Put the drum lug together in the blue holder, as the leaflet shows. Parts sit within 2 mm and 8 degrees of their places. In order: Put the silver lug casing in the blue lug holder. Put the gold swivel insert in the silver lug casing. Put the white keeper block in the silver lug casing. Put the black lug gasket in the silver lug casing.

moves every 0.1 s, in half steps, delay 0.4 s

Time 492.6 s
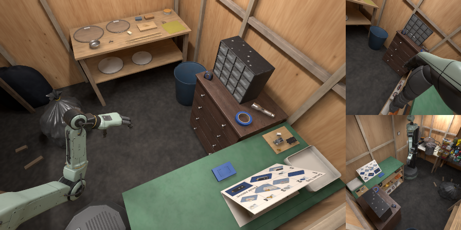C555 R427710374500600500582500557115t519487648i527625649m505626650r484626645e386718301

hold
R511498490501494498500t500503501i500496501m500496500r500496500
R529494472501484494500t500507501i500493501m500493500r500493500
R553492450500482491500t500510501i500491500m500490500r500490500
R573492430500488491500t500511500i500491500m500489500r500490500
R579494422503494495500t500510500i500490500m500489500r500489500
R578496424506498501500t500510500i500490500m500489500r500489500
R576498428511500505500t500511500i500489500m500489500r500489500
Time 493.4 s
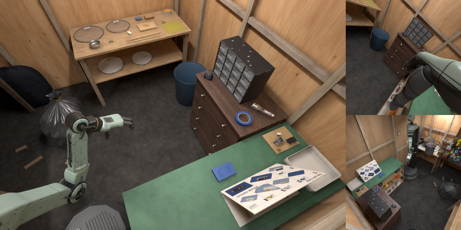C555 R431709370503600500578497563108t520492649i527619650m505620650r484621645e387719299

R573498430514502509500t500511500i500489500m500489500r500490500
R570498431515502511500t500501500i500499500m500499500r500495500
R569498433515504511500t500511500i500494500m500497500r500495500
R572498432514506513500t500500499i500498500m500498500r500498500
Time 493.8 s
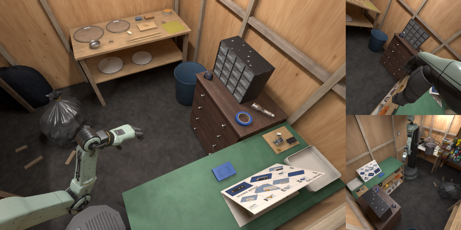C555 R449708353505600504575494566082t520505649i527606650m505606650r484607645e394721289

R575498429516508514500t500503500i500496500m500495500r500497500
R581498421514514513500t500505500i500496500
R587498415508518511500t501518498i500490499m500495499
R589498414500524504500t500501500i500499500m500499500
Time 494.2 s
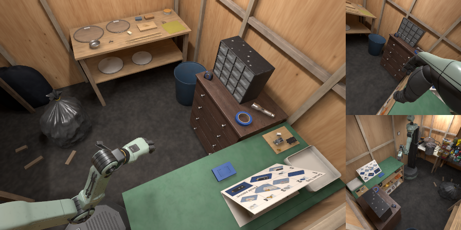C555 R462707340497599514576493565069t520512649i527600650m505601650r484599645e402722279

R588496418491530500500t500495500i500503500
R578496429478532496500
R567496443469530492500
R549496461468520489500
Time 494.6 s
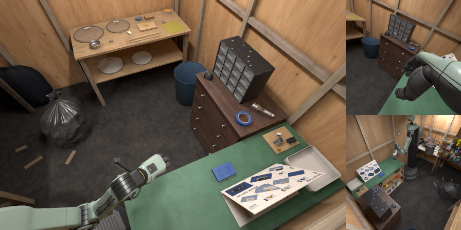C555 R483707321489596525584495555048t520526648i527590650m505594649r484596645e411720271

R533498476471512491500
R516498490481506493500
R504498497
hold
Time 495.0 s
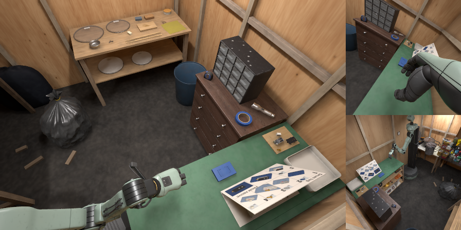C555 R499706305496599511594500535059t520517648i527595650m505595650r484596645e420715270

hold
hold
hold
R501502503
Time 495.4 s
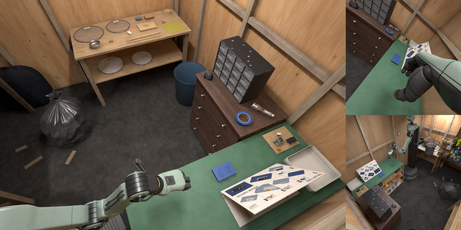C555 R503706302500600500595500532059t520517648i527595650m505595650r484596645e422714272

hold
R499500502
hold
hold
hold
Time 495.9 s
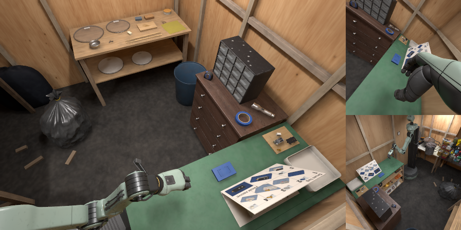C555 R503706303500600500595500532059t520517648i527595650m505595650r484596645e422714273

B500500501
B500500504
B500500509
B500500514
B500500519
B500500523
R499500502 B500500527
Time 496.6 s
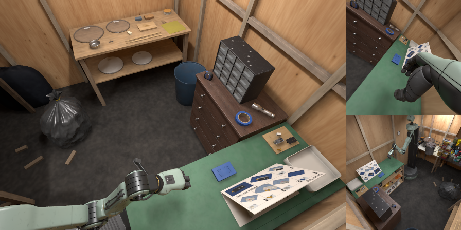C555 R503706303500600500595500532059t520517648i527595650m505595650r484596645e422714273

B500500531
B500500536
B500500540
B500500543
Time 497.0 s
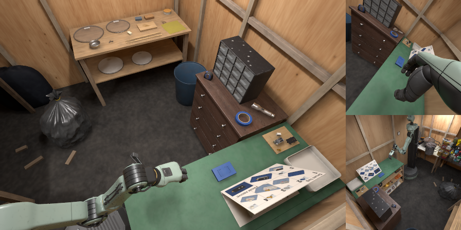C555 R499706312500600500593500538059t520517648i527595650m505595650r484596645e420714277

R499500502 B500500547
B500500550
B500500554
B500500556
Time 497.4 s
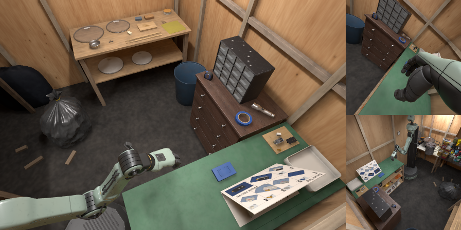C555 R491706327500600500588500547059t520517648i527595650m505595650r484596645e417714284

B500500559
R500500500500498500500 B500500561
B500500563
B500500565
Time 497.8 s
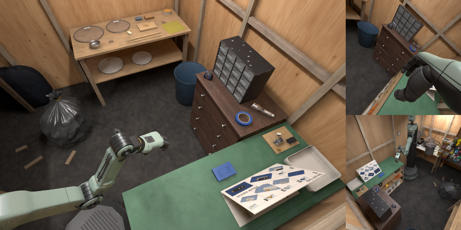C555 R477706347500600500580500560059t520517648i527595650m505595650r484596645e410714293

B500500567
B500500568
B500500569
B500500570
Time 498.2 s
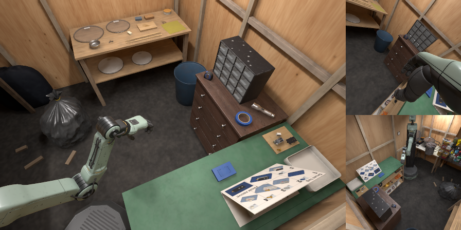C555 R456706369500600500566500575059t520517648i527595650m505595650r484596645e400714303

B500500570
B500500569
B500500569
B500500569
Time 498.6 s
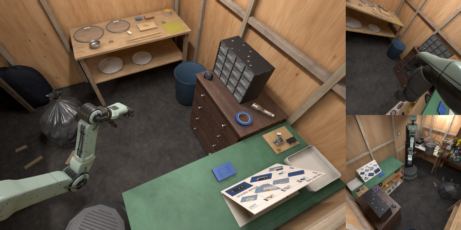C555 R431706385500600500551500586059t520517648i527595650m505595650r484596645e387714311

B500500568
B500500567
B500500565
B500500563
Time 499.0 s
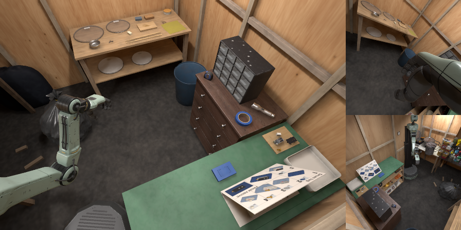C555 R396706400500600500529500596059t520517648i527595650m505595650r484596645e373714317

B500500561
B500500558
B500500556
B500500553
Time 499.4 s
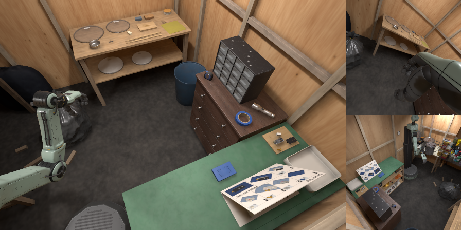C555 R363706405500600500509500600059t520517648i527595650m505595650r484596645e357714319

B500500550
B500500546
B500500543
B500500539
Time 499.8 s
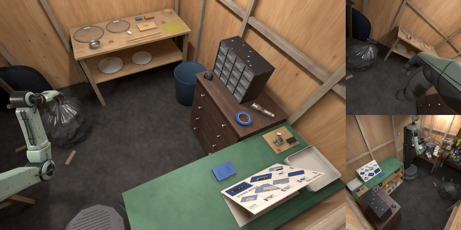C555 R337706405500600500493500600059t520517648i527595650m505595650r484596645e344714319

B500500535
B500500530
R503500499 B500500526
B500500522
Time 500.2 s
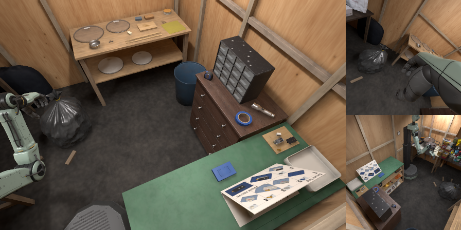C555 R313706400500600500478500597059t520517648i527595650m505595650r484596645e334714317

B500500518
R502498501500502500500 B500500513
B500500508
B500500504
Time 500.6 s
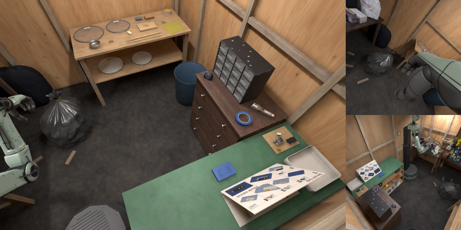C555 R296706395500600500467500594059t520517648i527595650m505595650r484596645e327714314

hold
hold
hold
B503500497
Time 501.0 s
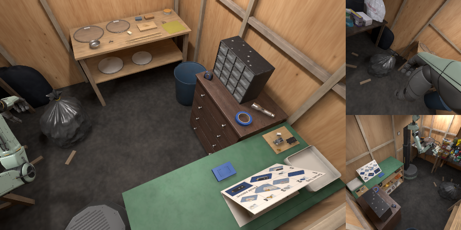C555 R290706392500600500464500593059t520517648i527595650m505595650r484596645e324714313

B508500492
B515500485
B521500477
R500502504 B528499471
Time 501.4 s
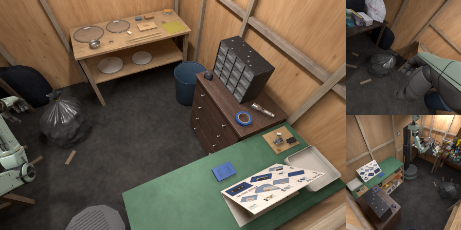C555 R290706392500600500463500593059t520517648i527595650m505595650r484596645e324714313

B534499465
B540499460
B545498454
B549498449
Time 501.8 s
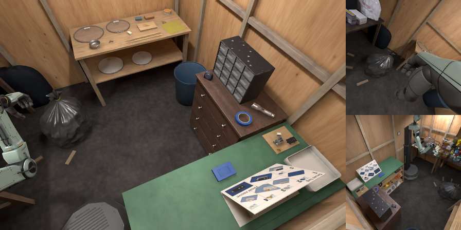C555 R293706399500600501467500595059t520517648i527595650m505595650r484596645e323714319

R501502503 B553497446
B556497442
B559497441
B562496439
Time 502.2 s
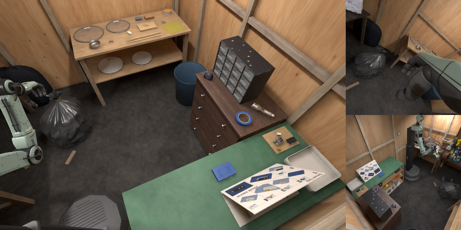C555 R305706423500600500481500598059t520517648i527595650m505595650r484596645e323714337

B563496436
B563496437
B563496437
B562496438
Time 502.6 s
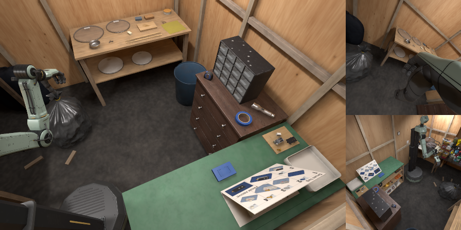C555 R324706451500600500499500600059t520517648i527595650m505595650r484596645e326714362

R502500500 B560496440
B557496442
B555497446
B551497450
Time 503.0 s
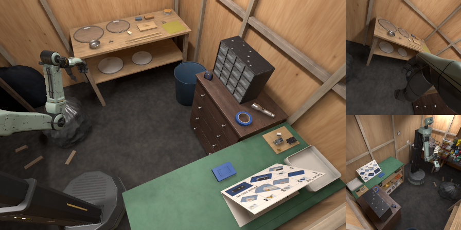C555 R351706477500600500519500598059t520517648i527595650m505595650r484596645e335714389

B547497453
B542498459
B536498465
R497498499 B530498469
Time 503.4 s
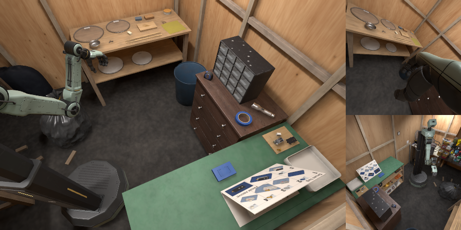C555 R378706495500600500536500593059t520517648i527595650m505595650r484596645e348714412

B524499476
B518499484
R497498499 B511499489
B505499495
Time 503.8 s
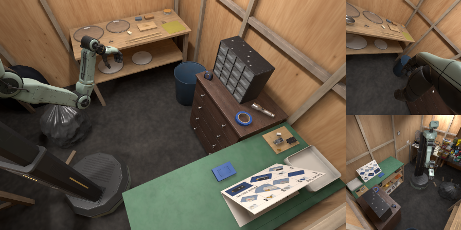C555 R400706505500600500548500588059t520517648i527595650m505595650r484596645e360714427

R497498497 B503499495
B507499489
B513499482
B518499478
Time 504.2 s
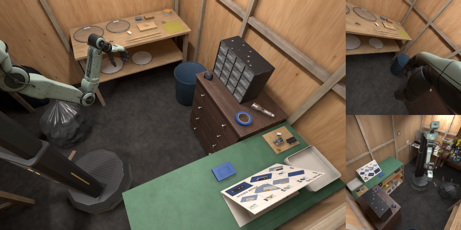C555 R408706509500600500552500585059t520517648i527595650m505595650r484596645e365714433

R504504504 B523499474
B528499469
B533498464
R502500499 B537498458
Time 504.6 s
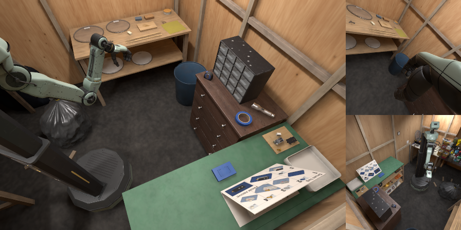C555 R413705508501600500555499584059t520517648i527595650m505595650r484596645e368714435

B540498454
B544498450
B547498446
B549497441
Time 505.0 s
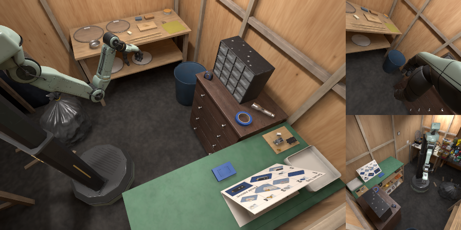C555 R435706510500600500565500576059t520517648i527595650m505595650r484596645e379714442

B551497438
B553497438
B553497437
R501500498 B553497436
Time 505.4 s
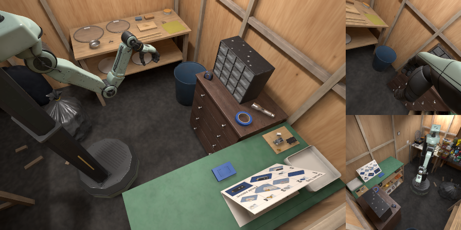C555 R461706509500600500576500566059t520517648i527595650m505595650r484596645e398714451

B553497436
B552497437
B550497438
B548497441
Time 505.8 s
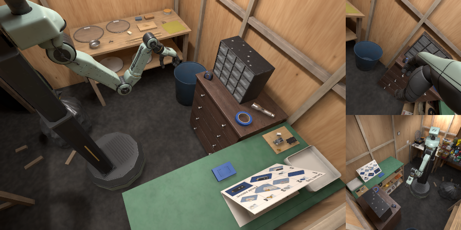C555 R500706500500600500588500547059t520517648i527595650m505595650r484596645e421714457

B546498444
B544498448
B540498451
R500500500 B535498456
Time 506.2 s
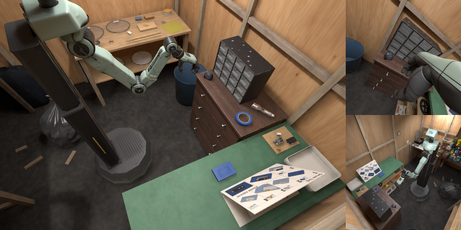C555 R531706485500600500596500528059t520517648i527595650m505595650r484596645e446714459

B531499463
B527499469
R498498502 B522499474
B516499481
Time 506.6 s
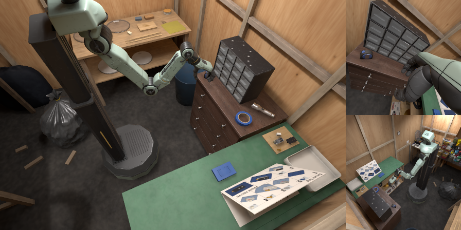C555 R554706468500600500599500512059t520517648i527595650m505595650r484596645e467714456

R498498502 B511500487
R496498501 B506500492
hold
hold
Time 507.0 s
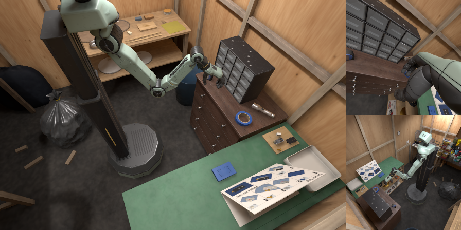C555 R566706457500600500600500502059t520517648i527595650m505595650r484596645e479714453

hold
hold
hold
hold
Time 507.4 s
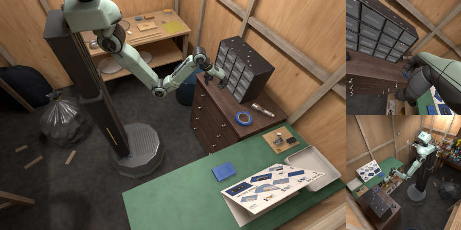C555 R568706456500600500600500501059t520517648i527595650m505595650r484596645e482714452

hold
hold
B502500498
B507500492
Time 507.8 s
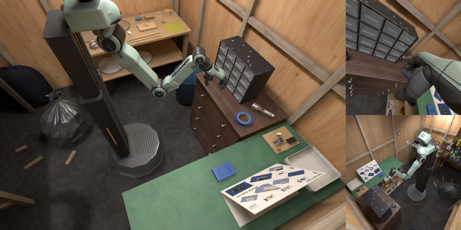C555 R568706455500600500600500501059t520517648i527595650m505595650r484596645e482714452

B514500484
B522500477
R504502498 B529499469
R504502498 B536499462
